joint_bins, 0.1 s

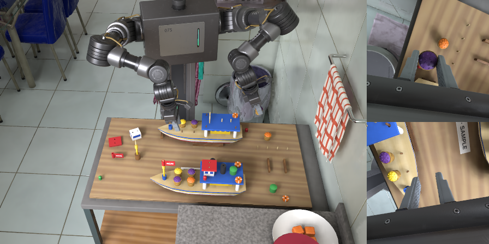R joints 112 18 -111 97 -60 23 98, 536 -85 179, -2 23 -97, 96 -26 -8, 29. L joints 122 19 -132 118 -74 12 81, 474 294 158, 4 39 -92, 100 -10 0, 32. Torso joints 692. Base. Camera 1683 -233 1328, -71 11 -70, 16 99 -1

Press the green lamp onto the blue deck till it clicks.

128 134 124 125 124 129 124 67 129 122 133 130 128 128 125 52 128 128 128 128
